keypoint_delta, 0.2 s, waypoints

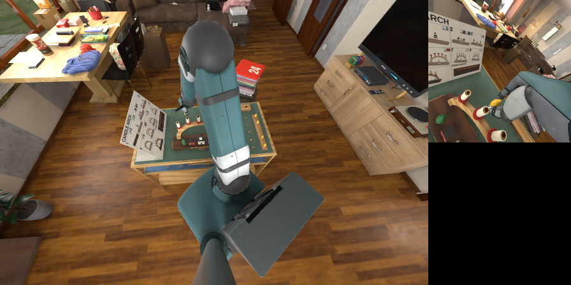R -167 645 571, -1 100 -1, -42 1 91, 4, tips 15 33 124, 16 59 125, 7 45 63. Base. Camera 1709, 0 87 50, 100 0 0

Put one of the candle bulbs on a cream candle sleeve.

R451520490496500504500500496t502514496i502486495m500500500 B500500499
